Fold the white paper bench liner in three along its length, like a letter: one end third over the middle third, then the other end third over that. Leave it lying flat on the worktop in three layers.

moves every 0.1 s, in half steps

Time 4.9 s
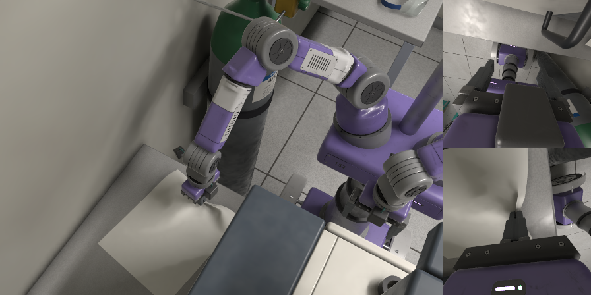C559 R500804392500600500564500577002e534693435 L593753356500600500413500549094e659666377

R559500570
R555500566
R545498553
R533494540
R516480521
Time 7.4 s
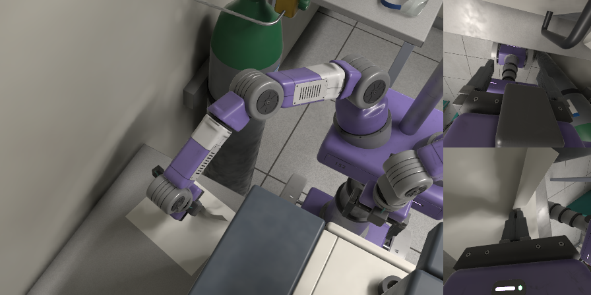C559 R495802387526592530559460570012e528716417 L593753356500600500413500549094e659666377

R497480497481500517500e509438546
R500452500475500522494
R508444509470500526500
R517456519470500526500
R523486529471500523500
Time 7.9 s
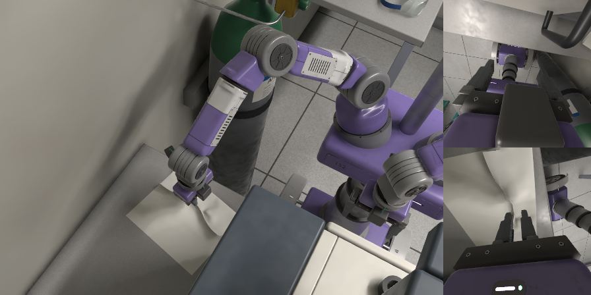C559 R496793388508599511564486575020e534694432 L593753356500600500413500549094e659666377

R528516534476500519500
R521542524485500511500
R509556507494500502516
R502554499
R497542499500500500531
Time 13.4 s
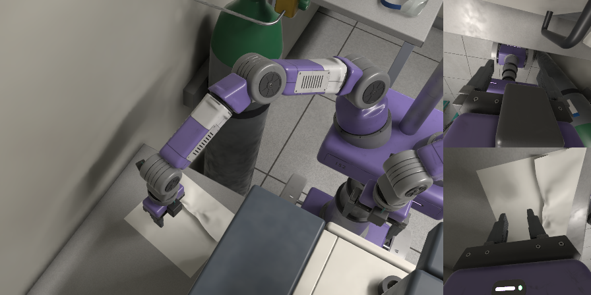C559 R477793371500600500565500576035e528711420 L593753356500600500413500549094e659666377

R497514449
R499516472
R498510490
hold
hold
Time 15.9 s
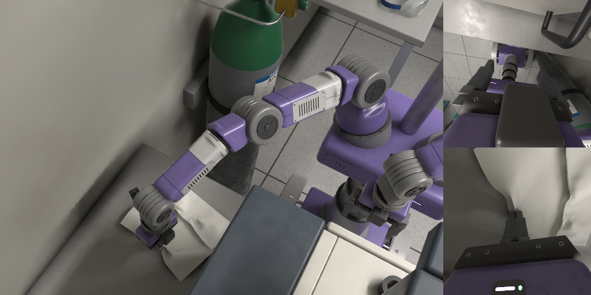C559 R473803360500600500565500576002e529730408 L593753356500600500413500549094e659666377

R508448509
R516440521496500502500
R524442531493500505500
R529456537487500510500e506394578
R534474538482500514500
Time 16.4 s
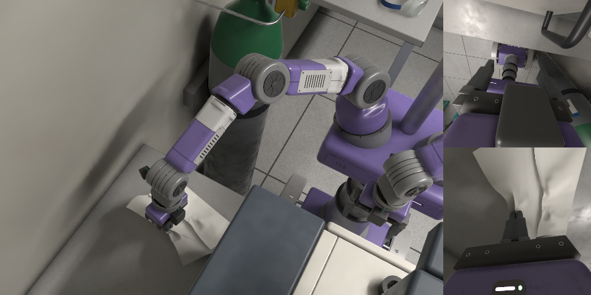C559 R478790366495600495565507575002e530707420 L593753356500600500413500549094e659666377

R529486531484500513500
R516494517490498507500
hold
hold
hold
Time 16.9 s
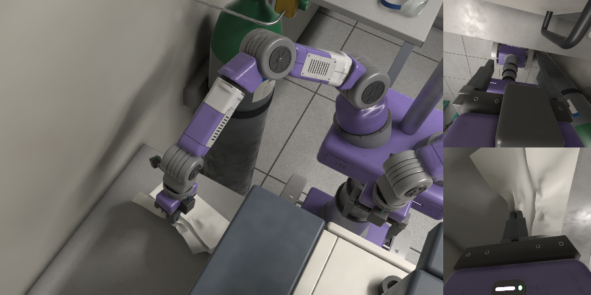C559 R481788370489598486564518575002e532698429 L593753356500600500413500549094e659666377

R517502519490500511500
R532506538476500521500
R539512549470502526500
R536522543471500523500
R534534533477498517500
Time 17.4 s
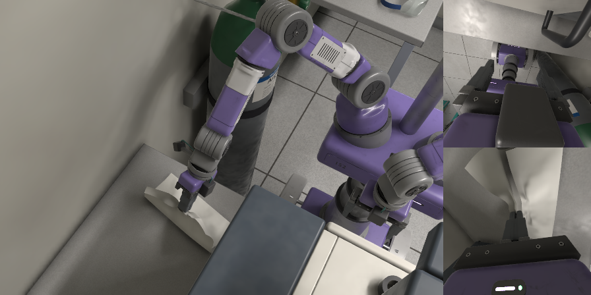C559 R489792380471590467558544568002e539685438 L593753356500600500413500549094e659666377

R530542529487500510512
R523548523502500499500
R515548515512500488518
R505536511516500487500
R501514506514500487500
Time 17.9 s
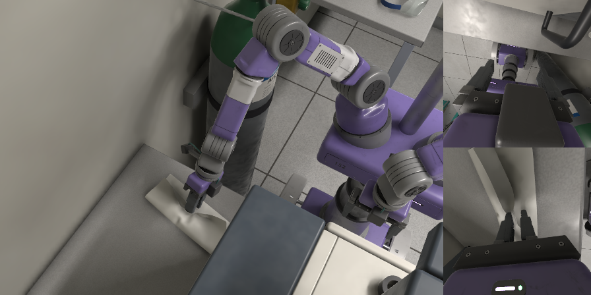C559 R494802384475592471560538570020e538688435 L593753356500600500413500549094e659666377

R501480502520500485500
R499452498526500480494
R492446491528500475500
R485458480530500474500
R475488467528500475500
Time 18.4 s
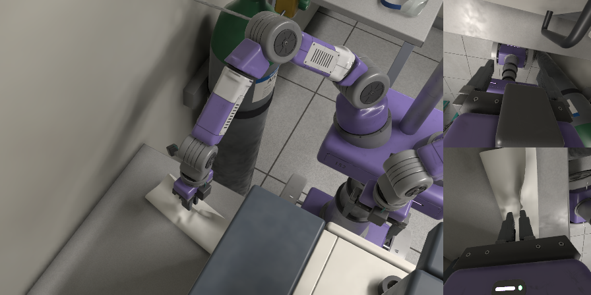C559 R492792383493599492565511575014e534692436 L593753356500600500413500549094e659666377

R470516461525500478500
R478544475518500486500
R492556491507500495517
R498552501
R502540504499500503534
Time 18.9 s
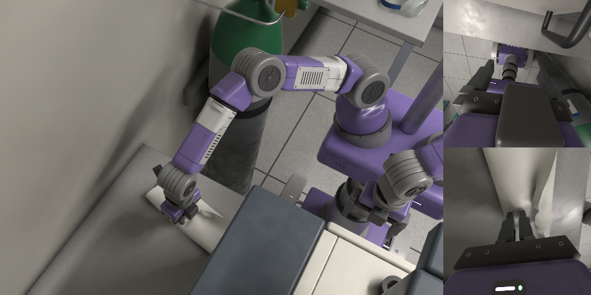C559 R488802377504600504565494576014e528708424 L593753356500600500413500549094e659666377

R505522507
R509506511500500500538
R512506517
R512506517500500500527
R512506519
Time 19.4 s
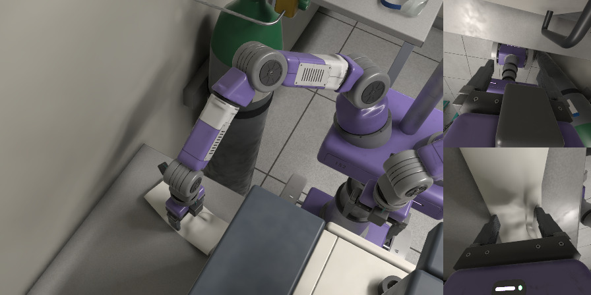C559 R490804380503600503565496576082e528705426 L593753356500600500413500549094e659666377

R512506517
R514504518504502498497
R514504518
R510506513500500500500
R505506507498500501496
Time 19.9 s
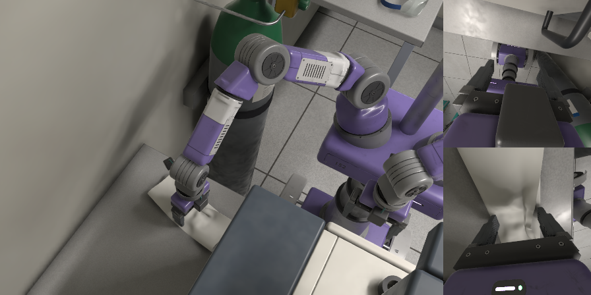C559 R493804383502600503565497576082e529702429 L593753356500600500413500549094e659666377

R502506504498500501509
hold
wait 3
R501504502
hold
hold
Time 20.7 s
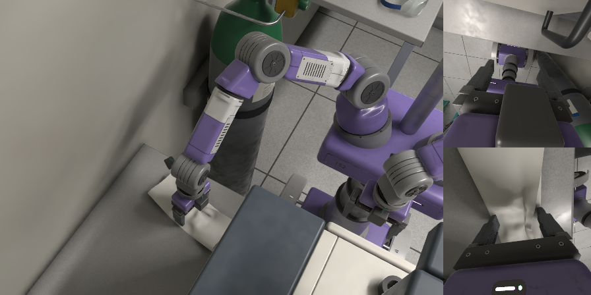C559 R493805383501600501565498576081e530701430 L593753356500600500413500549094e659666377

R505466496
R511430484502500499490
R527424458502500499460
R542446436503500497460
R547478423503500497460
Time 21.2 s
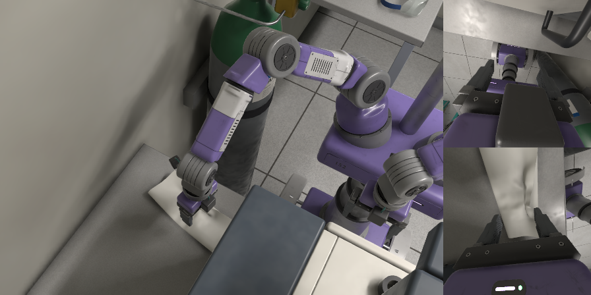C559 R497792377502600502565497576069e534695427 L593753356500600500413500549094e659666377

R543506427503500497460
R530540452504500498471
R514564481502500499495
R503566497
R500552500498500501523
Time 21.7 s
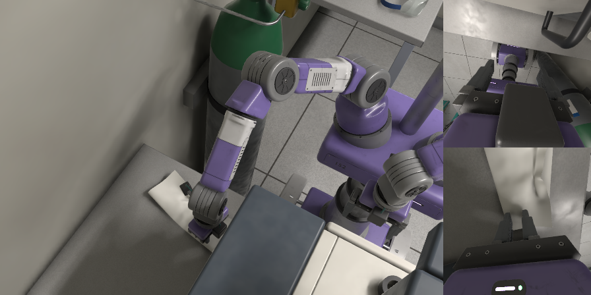C559 R505801365504600505565494576029e533703417 L593753356500600500413500549094e659666377

R505528507
R512510512500500500526
R514506518
R512506517
R512506519e498494516
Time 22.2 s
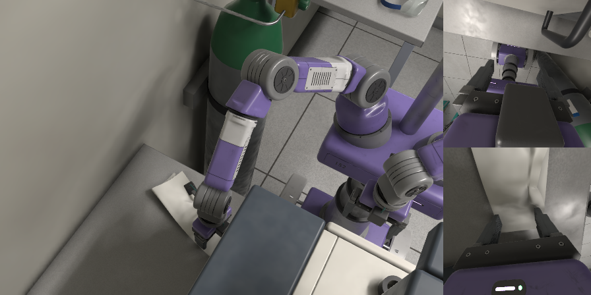C559 R507804367503600503565496576070e533702419 L593753356500600500413500549094e659666377

R515504520502500499500
R511506515500500500500
R503500507498500501500
R494468507498500501500
R481434512500500500490
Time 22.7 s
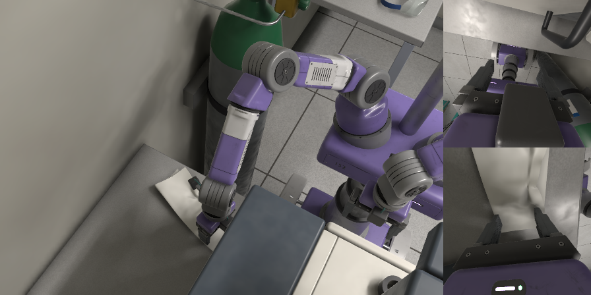C559 R508802370502600502565498576070e534698422 L593753356500600500413500549094e659666377

R459434526502500499460
R435456541502500499460
R420476548502500499460
R418482548501500497460
R420490548501500497465
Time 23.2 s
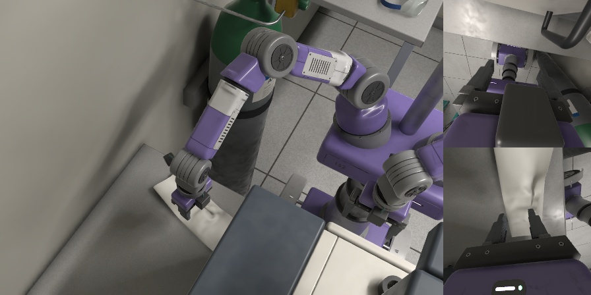C559 R492791380503600503565496576039e532697430 L593753356500600500413500549094e659666377

R422496547
R421504549
R426516545502500499500
R450542530
R478566514501500502517
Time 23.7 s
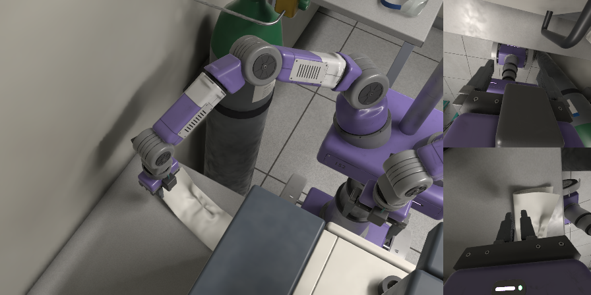C559 R473794392504600504565494576018e526708432 L593753356500600500413500549094e659666377

R494566502501500502500
R500552500501500502535
R505528507
R512508512500500500540
R513502514500500500530
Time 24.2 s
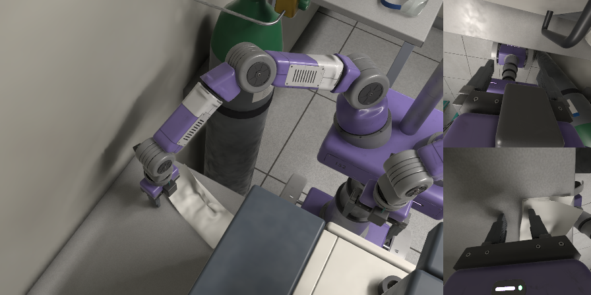C559 R474805394503600504565495576054e524712432 L593753356500600500413500549094e659666377

R512502512
R512504512
R513502516
R513502514500500500500
R506504508496500502500
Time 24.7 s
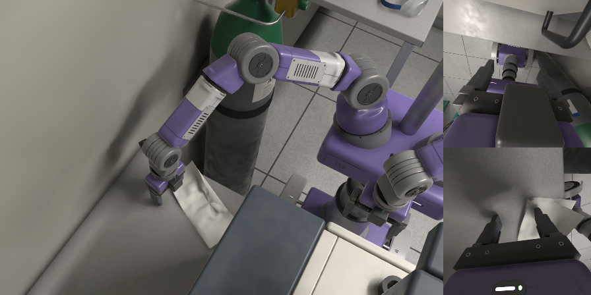C559 R476805397503600503565496576070e525708435 L593753356500600500413500549094e659666377

hold
hold
hold
R498466490499500503504
R499430478497500503515
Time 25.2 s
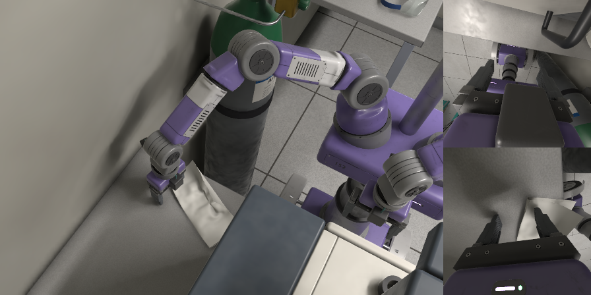C559 R477803397501600502565498576070e526706436 L593753356500600500413500549094e659666377

R516408467
R533408466498500501524
R535412470
R526422480
R514444487
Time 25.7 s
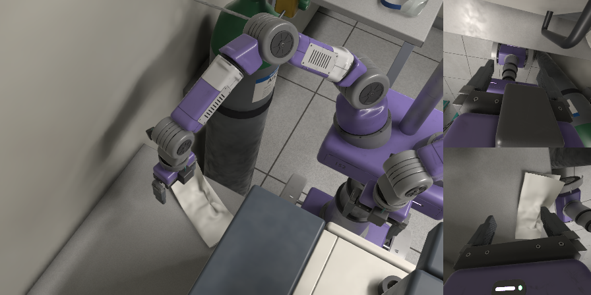C559 R483779389500600500565500576094e534693437 L593753356500600500413500549094e659666377

R508468492
R503488497
R500496500
hold
hold
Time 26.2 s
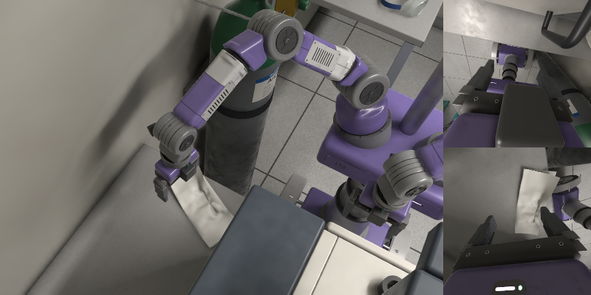C559 R484775388500600500565500576094e535691437 L593753356500600500413500549094e659666377

R512526508502512499460
R523550514502524499460
R528562519501528497460
R528560519503528497500
R530560520503528497500
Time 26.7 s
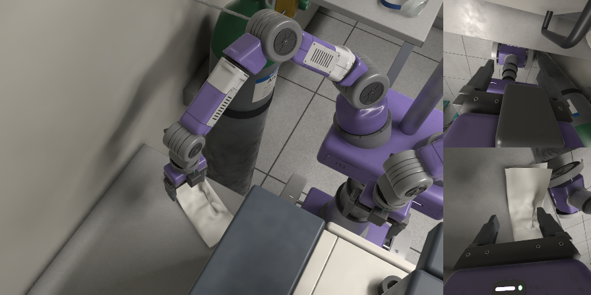C559 R490788392502600502580497560073e535691437 L593753356500600500413500549094e659666377

R529558516501524497460
R517558510502516499460e485518500
R506558504e481528495
R500548500500500500500e485524491
R500536500
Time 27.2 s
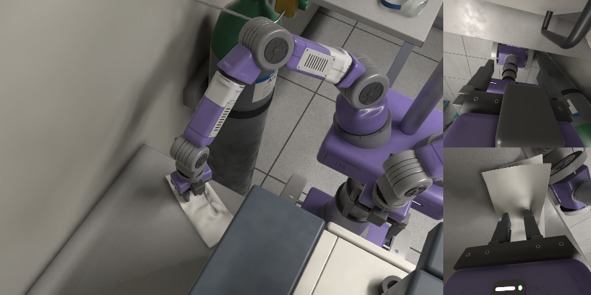C559 R493802394503600502585496552026e531696436 L593753356500600500413500549094e659666377

R499522498
R499514498
R493506494500496500500
R488506488500490500500
R480506478500484500500
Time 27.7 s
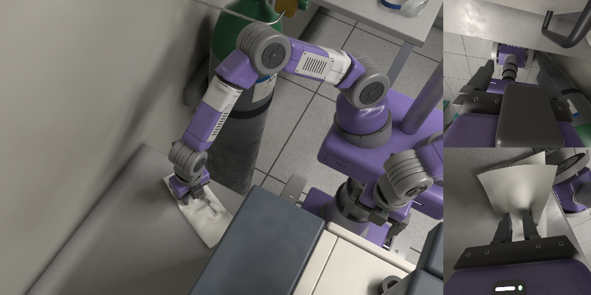C559 R491805392502600502583497556026e530699434 L593753356500600500413500549094e659666377

R472506471500478500500
R468506466499474498500
R467506464499474498500
R471506469502476499500
R477506473502480499519
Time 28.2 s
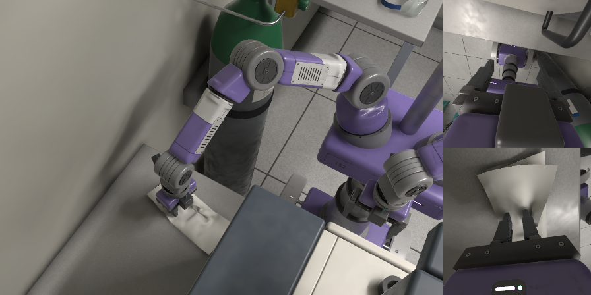C559 R484805384502600503569497573026e527707429 L593753356500600500413500549094e659666377

R484504483505488496500
R492504491508492492534
R503504501508496492500
R510504509
R513504514
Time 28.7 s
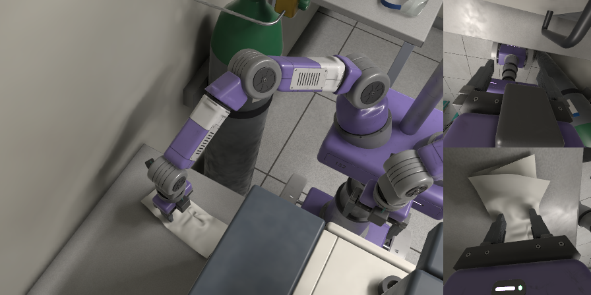C559 R483804383506600507565491575058e526711426 L593753356500600500413500549094e659666377

R511506515498500501500
R508508509492500506500
R505510507489500509500
R504508505492500506500
R502500504
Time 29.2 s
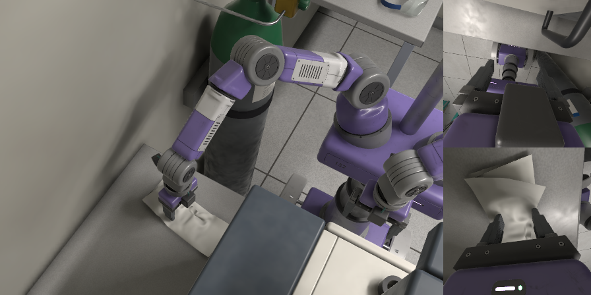C559 R484805385500600500565500576060e527705431 L593753356500600500413500549094e659666377

R493466505500500500500
R483432507500500500490
R472422512504500498467
R463440516505500496500
R457470516504500494500
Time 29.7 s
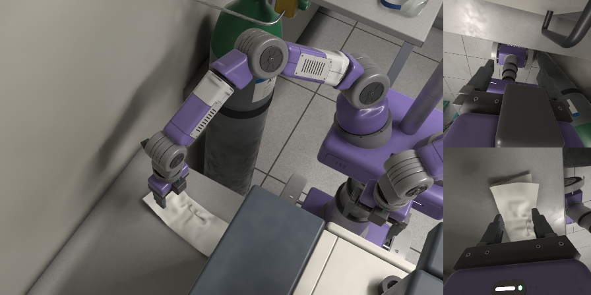C559 R478790388502600502565498576055e529702433 L593753356500600500413500549094e659666377

R457494516505500496500
R474502511504500498500
R491500504502500499500
hold
hold
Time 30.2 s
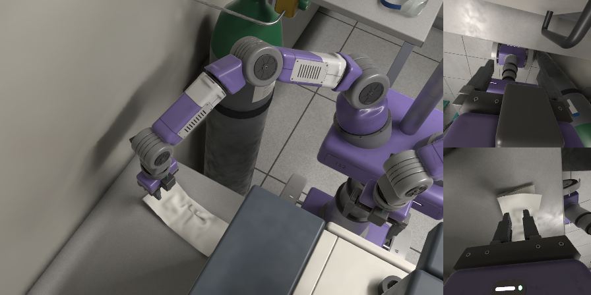C559 R473790390504600504565495576027e527707431 L593753356500600500413500549094e659666377

hold
hold
hold
R491520510497500503525
R485540520495500504534
R488548523
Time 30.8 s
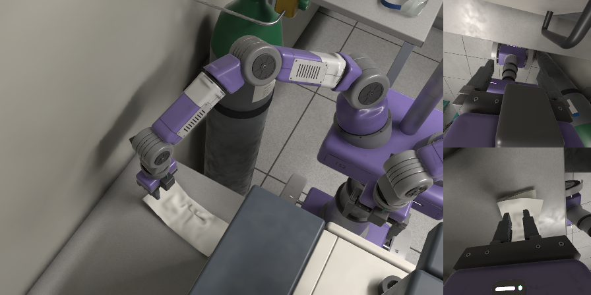C559 R472794392502600502565497576027e526708433 L593753356500600500413500549094e659666377

R497546519498500501536
R504540514
R506532508
R504526505499500503500
R502520504497500503500
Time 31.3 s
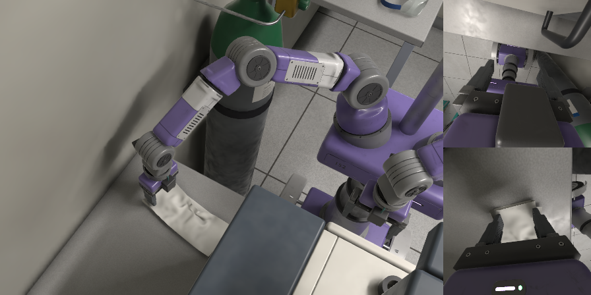C559 R472804395501600501565499576063e524710435 L593753356500600500413500549094e659666377

hold
hold
hold
R502474499
R505446496500500500509
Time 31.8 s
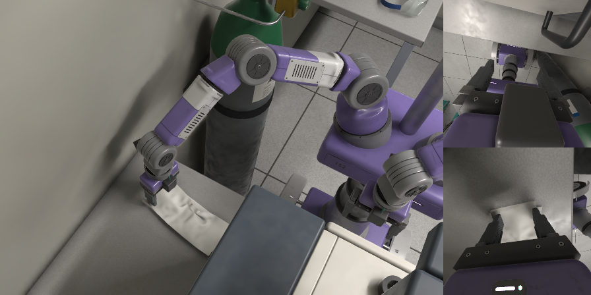C559 R472803395500600500565500576063e525709436 L593753356500600500413500549094e659666377

R512436486
R521444482500500500517
R524450479
R525450478502500499531
R529436477
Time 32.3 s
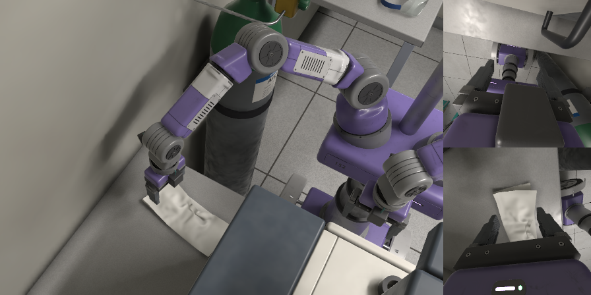C559 R477788391500600500565500576086e530699435 L593753356500600500413500549094e659666377

R533428475
R524440479
R514462487
R505484496499500498500
hold
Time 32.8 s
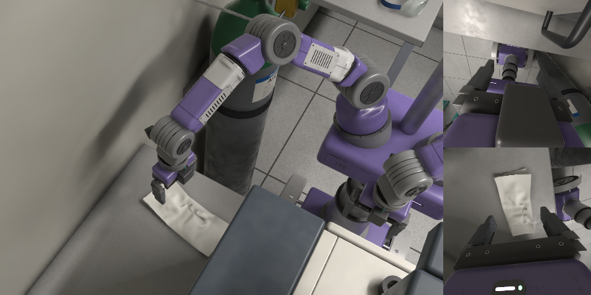C559 R482775386500600500565500576094e534693435 L593753356500600500413500549094e659666377

hold
hold
R485524511500500500464
R468548522
R460560528502500499500
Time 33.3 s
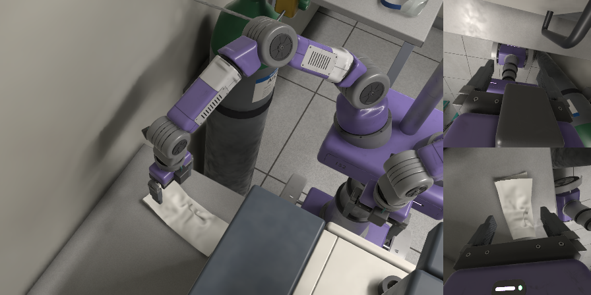C559 R479780389500600500565500576094e532696435 L593753356500600500413500549094e659666377

R462558527
R464558528502500499500
R466558528500500500508
R475558524
R488556518500500500522e482534510
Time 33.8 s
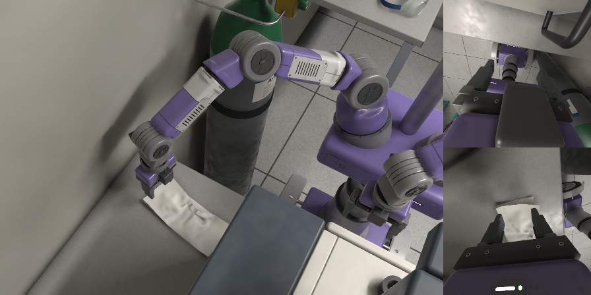C559 R470795396501600501565498576061e526707435 L593753356500600500413500549094e659666377

R499546513
R506536508
R507526506497500503500
R504520505494500507500
R501510502
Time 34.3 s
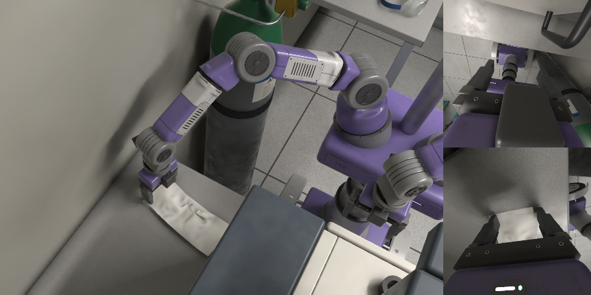C559 R471805398499600499565501576080e524710438 L593753356500600500413500549094e659666377

hold
hold
R501474497501500497500
R505442491503500497510
R520416476
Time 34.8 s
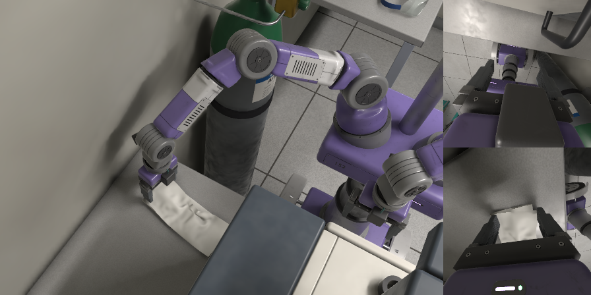C559 R471799398500600500565500576080e525707438 L593753356500600500413500549094e659666377

R538410462500500500514
R543410458
R539418459
R530438469
R522460480
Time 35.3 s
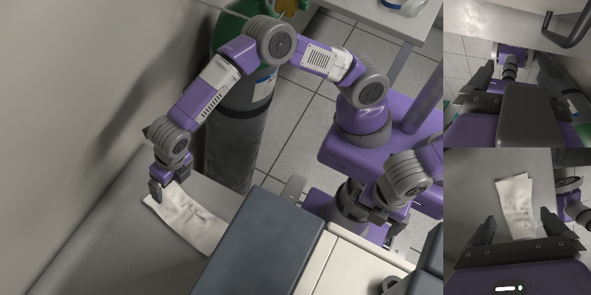C559 R481777388500600500565501576094e533694436 L593753356500600500413500549094e659666377

R511482491
hold
R500500500
hold
hold
